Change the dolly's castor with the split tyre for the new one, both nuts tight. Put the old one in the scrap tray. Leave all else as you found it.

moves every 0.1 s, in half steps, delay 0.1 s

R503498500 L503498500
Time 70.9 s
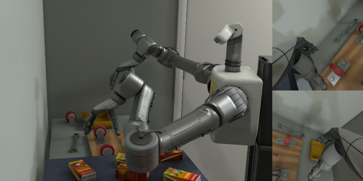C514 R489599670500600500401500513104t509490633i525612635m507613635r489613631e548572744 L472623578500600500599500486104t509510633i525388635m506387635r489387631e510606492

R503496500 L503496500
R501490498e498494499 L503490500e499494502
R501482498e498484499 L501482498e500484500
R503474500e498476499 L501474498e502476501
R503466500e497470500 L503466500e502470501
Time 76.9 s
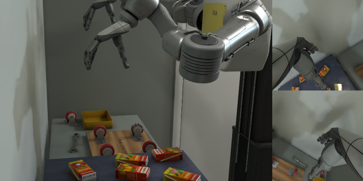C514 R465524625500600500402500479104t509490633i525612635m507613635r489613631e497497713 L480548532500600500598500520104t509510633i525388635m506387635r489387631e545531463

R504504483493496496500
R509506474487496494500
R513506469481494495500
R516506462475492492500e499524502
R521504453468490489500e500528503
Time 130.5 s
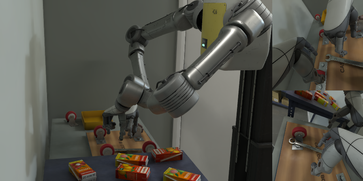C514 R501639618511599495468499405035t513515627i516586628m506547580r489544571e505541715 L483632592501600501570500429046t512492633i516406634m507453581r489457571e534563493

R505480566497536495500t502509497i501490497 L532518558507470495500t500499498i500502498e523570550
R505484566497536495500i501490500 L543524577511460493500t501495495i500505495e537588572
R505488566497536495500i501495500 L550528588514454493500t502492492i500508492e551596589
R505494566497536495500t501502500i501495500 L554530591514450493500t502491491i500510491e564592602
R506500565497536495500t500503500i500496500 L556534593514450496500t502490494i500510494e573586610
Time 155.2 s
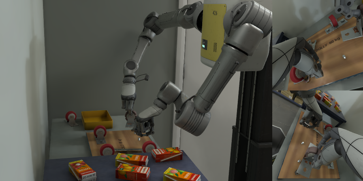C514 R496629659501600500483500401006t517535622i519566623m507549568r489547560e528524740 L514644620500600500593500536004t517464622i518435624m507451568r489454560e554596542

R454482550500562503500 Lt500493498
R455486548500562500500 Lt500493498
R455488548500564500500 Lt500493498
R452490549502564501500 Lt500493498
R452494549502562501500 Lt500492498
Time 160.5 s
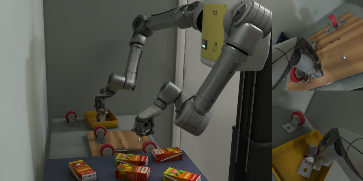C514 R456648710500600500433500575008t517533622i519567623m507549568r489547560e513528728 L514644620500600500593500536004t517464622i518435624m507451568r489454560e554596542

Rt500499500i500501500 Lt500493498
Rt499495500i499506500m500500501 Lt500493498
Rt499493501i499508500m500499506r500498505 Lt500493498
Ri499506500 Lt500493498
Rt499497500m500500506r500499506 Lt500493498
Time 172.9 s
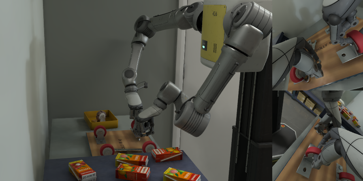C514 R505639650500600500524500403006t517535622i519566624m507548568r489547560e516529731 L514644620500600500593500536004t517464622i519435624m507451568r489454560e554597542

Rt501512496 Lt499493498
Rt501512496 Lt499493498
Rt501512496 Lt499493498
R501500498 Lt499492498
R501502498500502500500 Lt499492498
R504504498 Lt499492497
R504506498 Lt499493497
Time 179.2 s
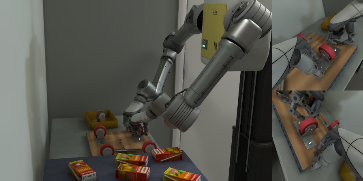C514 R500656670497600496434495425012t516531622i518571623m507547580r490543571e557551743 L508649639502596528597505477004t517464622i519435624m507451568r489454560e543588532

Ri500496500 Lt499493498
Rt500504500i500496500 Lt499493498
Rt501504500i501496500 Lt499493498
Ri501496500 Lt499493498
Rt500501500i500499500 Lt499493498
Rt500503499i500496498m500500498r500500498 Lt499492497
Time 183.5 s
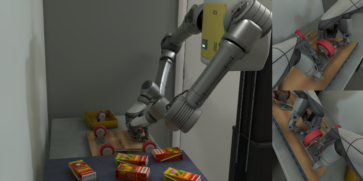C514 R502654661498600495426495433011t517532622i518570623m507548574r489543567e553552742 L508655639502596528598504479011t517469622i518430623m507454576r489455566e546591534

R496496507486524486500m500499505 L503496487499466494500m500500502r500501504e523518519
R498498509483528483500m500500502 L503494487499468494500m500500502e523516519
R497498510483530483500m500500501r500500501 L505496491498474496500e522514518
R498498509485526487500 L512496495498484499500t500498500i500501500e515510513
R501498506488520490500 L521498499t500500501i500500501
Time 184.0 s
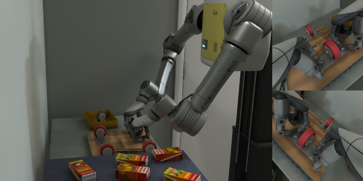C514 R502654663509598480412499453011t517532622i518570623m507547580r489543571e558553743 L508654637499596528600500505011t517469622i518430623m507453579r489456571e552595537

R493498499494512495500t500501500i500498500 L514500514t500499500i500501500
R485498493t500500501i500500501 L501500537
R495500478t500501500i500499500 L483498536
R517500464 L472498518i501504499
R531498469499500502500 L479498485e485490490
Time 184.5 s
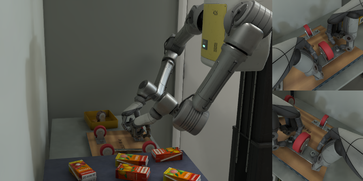C514 R500654662511596475408500460012t516530623i518570624m507547580r489543571e558554742 L508654642498596527600500506010t517468622i518430624m507453580r489457571e552595543

R539496488 L497498456i500501500e492496462
R523496516 L517498457t500499500e505504463
R493498536 L532500477e514508483
R473500530 L526500516e510506516
R464502509 L505500541e500500541
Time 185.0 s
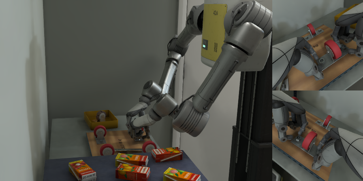C514 R504654662510596475408500460010t517532622i518571624m507547580r489543571e561554743 L510654636498596527600500506010t517468622i518431623m507453580r489456571e553595539

R481500482 L485500540e491494539
R511498462 L472498518e485490521
R532496467 L478496482i500501500e489494488
R539496488 L499496455e498500462
R521498515 L519498456e507504464
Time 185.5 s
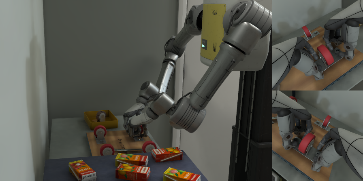C514 R504654659511596475408499460010t517532622i518569624m507547580r489543571e561556742 L506654641499596527600500506012t516470623i518431624m507453580r489456571e551594540

R492498535 L531500479e512506482
R473500530 L526500516
R465500510 L507500542
R484500482 L485500537
R511498462 L473498517
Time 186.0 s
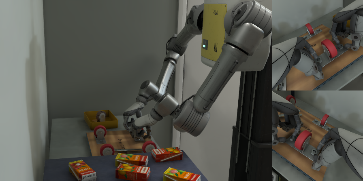C514 R500654662511596475408500460010t517532622i518570624m507547580r489543571e558555742 L509654641498596527600500506011t517468622i518429624m507453580r489456571e552595543

R532496467t500502500 L478496482
R539496488e517500504 L499496455e492496462
R521498515e516490508 L517498457
R492498535e510484510 L531500479
R473500530e492490504 L526500516
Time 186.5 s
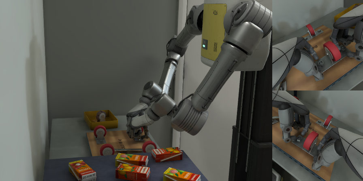C514 R505654660510596475409499460010t517532622i518571624m507547580r489543571e561554743 L508654636498596527600500506010t517468622i518431624m507453580r489456571e552595538

R467502509e474496497 L507500542
R483500480e474506491 L485500537
R511498462e486512491 L472498515
R532496467e508512496 L478496482
R540496486 L500496456
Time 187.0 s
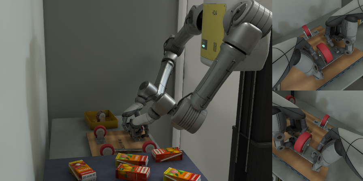C514 R502654659511596474408500460012t516530623i518569624m507547580r489543571e558556741 L506654643498596527600500506010t517468622i518430624m507453580r489456571e551594543

R520496517 L520498457
R493498536 L531500479
R473500530 L524500515
R467502509 L505500541e497498541
R483500480 L484500538e487490538
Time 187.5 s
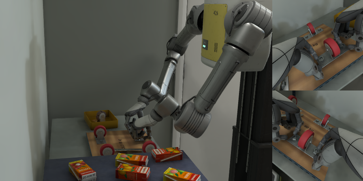C514 R502654663511596475408500460010t517532622i518570624m507547580r489543571e559554742 L510654638498596527600500507011t517468622i518429624m507453580r489456571e553595541

R511498462 L472498518e482488522
R531496469 L480496483
R540496486 L500496456
R521496515 L519500456
R495498535 L531500479
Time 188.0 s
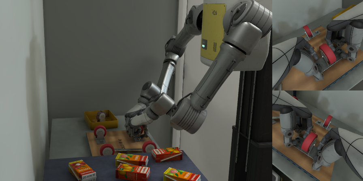C514 R506654659511596475408500460010t517532622i518570624m507547580r489543571e561555742 L507654638498596527600500506012t516470623i518431624m507453580r489456571e552595538

R473500530 L526500516
R464502512 L505500541e495498540
R483500480 L484498538e482490537
R511498462 L472498518
R532496467 L478498482
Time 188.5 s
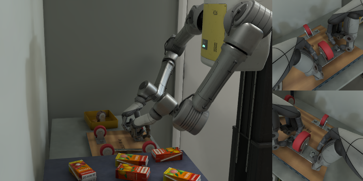C514 R500655662511596475408500460011t516531623i518570624m507547580r489543571e558555742 L508655642498596527600500506010t517468622i518430624m507453580r489456571e552595544

R540496486 L499496455
R521496515 L520498457
R492498535 L531498479e511506480
R473500530 L524500515e504502514
R464500512 L505502541e498498540
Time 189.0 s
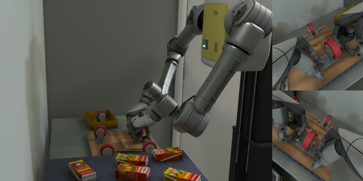C514 R504654662511596475408500460011t517532622i518571624m507547580r489543571e561554742 L510654636498596528600500506010t517468622i518431624m507453580r489456571e553595539

R483500480 L487500538
R511498462e478510489 L473498517
R532496467 L478496482
R540496486 L499496455
R523498516 L517498457
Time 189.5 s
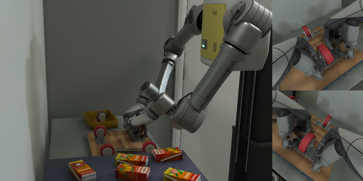C514 R504655659511596475408500460010t517532623i518569624m507547580r489543571e560556742 L506654641499596527600500506012t516470623i518431624m507453580r489456571e552595540

R493498536 L532498480
R471500528 L526500516e506504515
R465502510 L505502541e494496539
R483500480 L484500538
R511498462 L472498518
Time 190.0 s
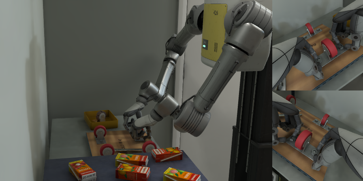C514 R501655663511596475408500460010t517532622i518570624m507547580r489543571e559554742 L510655640498596527600500507011t517468622i517428624m507453580r489456571e553595541

R531496469 L480496483
R540496486 L499496455
R521496515 L511498455
R495498535 L513500477e500500482
R478500533 L511500499
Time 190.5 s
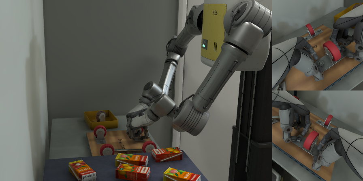C514 R506654660510596475408499460010t517532622i518570624m507547580r489543571e561555742 L507654636498596527600500506011t516469623i518431624m507453580r489456571e553595538

R479502519
R489500501
hold
hold
L504498495
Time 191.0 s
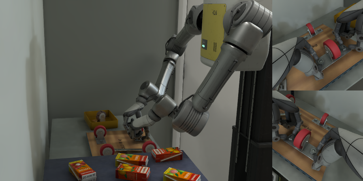C514 R501655664511596475408500460010t517532622i518569624m507547580r489543571e560554742 L508655637498596527600500506010t517468622i518431624m507453580r489456571e552595538

hold
hold
hold
R503498500
R503498500
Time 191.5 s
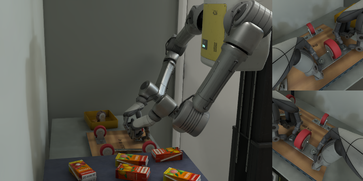C514 R501655664511596475408500460010t517532622i518569624m507547580r489543571e560554742 L508655636498596527600500506010t517468622i518431624m507453580r489456571e552595538

hold
hold
R491496495 L513498500
R485496487501500498500 L520498504
R500496472 L512498523
R521496463e489508494 L497498539
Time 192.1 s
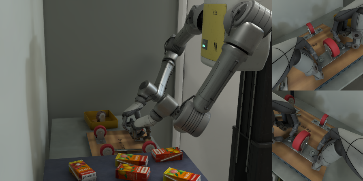C514 R499655662511596475408500460011t516530623i518569624m507547580r489543571e556554742 L510655637498596527600500506010t517468622i518430624m507453580r489456571e554596540

R536498475e510508498 L482498532
R536498501t501505499e525500505 L471498507
R512498526t500502499e524492509 L484498476
R485498534t500500499e508488509 L504498457
R469500521t500499500e486492501 L521500463
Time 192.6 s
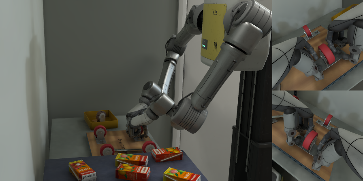C514 R504654662511596475409500460010t517533622i518572624m507547580r489543571e560554743 L506655640498596527600500506012t516470623i518431624m507453580r489456571e552595540

R468500494e472500493 L532500490
R492498472e476508491 L521498522
R519498464e491512492 L500498541
R535498477t501504500e511510499 L482496534
R536498501e527502505 L471498507
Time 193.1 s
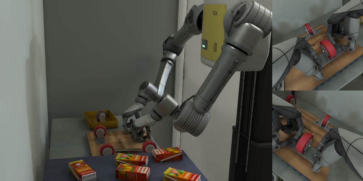C514 R502655658511596475408500460012t516530622i518569624m507547580r489543571e557555741 L509655642498596527600500506010t517468622i518430624m507453580r489456571e553595544

R514498524e524492509 L483498473
R486498533e508490506 L504498457
R469500521e486492501 L521500463
R468500497i500497499e472500493 L532500490
R490498474i500499500e476506491 L521500522
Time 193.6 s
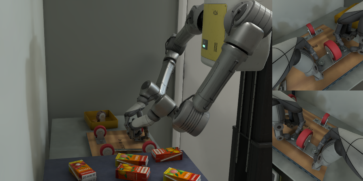C514 R502655663511596475408500460009t517533623i518570624m507547580r489543571e558553742 L508655636498596527600500506010t517468622i518431624m507453580r489456571e553595538

R518498463e491512492 L501498540
R534498474e513512497 L483496533
R535498498t501504499e527504505 L472498508
R514498524e524492509 L482498475
R486498535e506488508 L503498456
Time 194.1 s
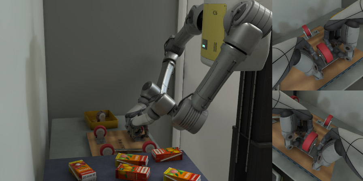C514 R505655660511596475408500460010t517532622i518570624m507547580r489543571e559554742 L506655642498596527600500506011t516469622i518431624m507453580r489456571e552595543

R470500524e486492501 L521500463
R470500496t500499500e472500493 L532500490
R492498472e475508490 L522500523
R518498463e492514491 L501498540
R533498476e513510497 L483496533
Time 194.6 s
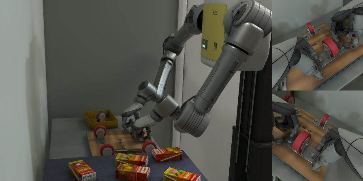C514 R500655661512596475408501460013t516529623i518569624m507547580r489543571e556554742 L510655638498596527600500506011t517468622i518429624m507453580r489456571e554596540

R534498500t501505499e526502506 L471498507
R514498524t500502500e522492511 L483498473
R488498534e509488508 L503498456
R471500523e487492500 L522500464
R470500496i500497499e472500493 L532502490
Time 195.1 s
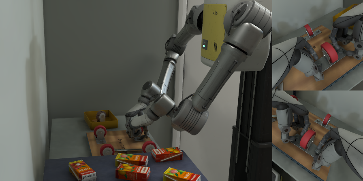C514 R504655663511596475408500460010t517533622i518571624m507547580r489543571e559553743 L506655638498596527600500506012t516470623i518431624m507453580r489456571e552595540

R490498471i500499500e475508490 L521500522
R516498462e489512491 L502498541
R525498469e501512496 L495496535
R521498487t501505499e508506499 L490498512
Rt501503499e509500502 L491498498
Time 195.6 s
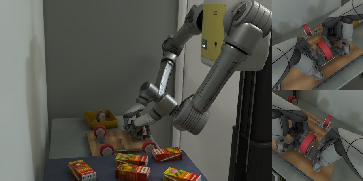C514 R503655658511596475408500460010t516531623i518569624m507547580r489543571e556555741 L509655643498596527600500506010t517468622i518430624m507453580r489456571e553595544

Rt500501500
hold
R502498501t500499500
hold
R503498500
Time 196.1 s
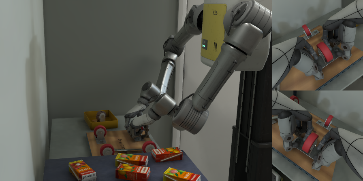C514 R504655658511596475408500460009t517533622i518569624m507547580r489543571e556555741 L508655642498596527600500506010t517468622i518431624m507453580r489456571e553595544

hold
R504498498
hold
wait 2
R501492498
R501486498
